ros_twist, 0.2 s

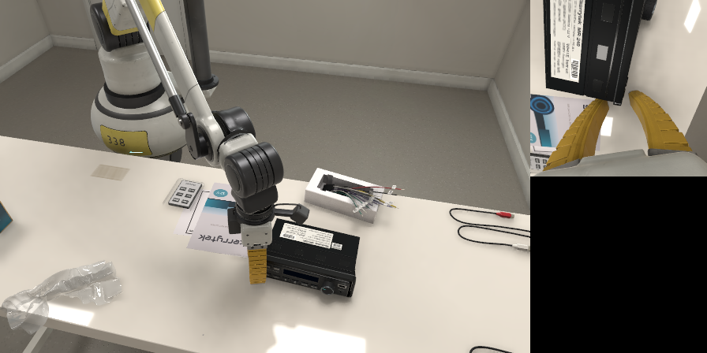R 507 475 25, 0 0 -100, 95 32 0, 40. Camera 953 597 694, -72 -17 -68, -22 98 0

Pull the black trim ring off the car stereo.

twist: {linear: {x: 0.040, y: 0.014, z: -0.034}, angular: {x: 0.01, y: -0.01, z: 0.01}}
gripper: {position: 0.040}
